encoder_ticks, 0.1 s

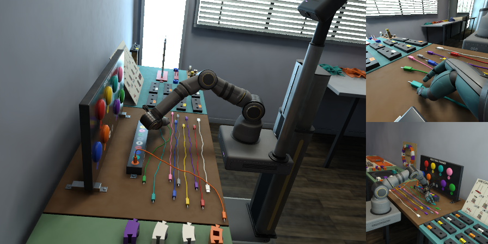R joints 8 60 31 77 -65 104 -145, 492 -70 17, 29 -71 -64, -93 -37 0, 9, tips 13 24 104, 13 55 105, 5 36 62. Torso joints 449. Base. Camera 473 1201 734, -7 -88 -48, -99 2 12
2134,2729,2403,2928,1306,3231,398,9,13,24,104,13,55,105,5,36,62,449,0,0,2048

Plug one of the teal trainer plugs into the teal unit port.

2139,2740,2397,2921,1298,3221,394,8,13,25,104,13,54,105,5,36,62,449,0,0,2048
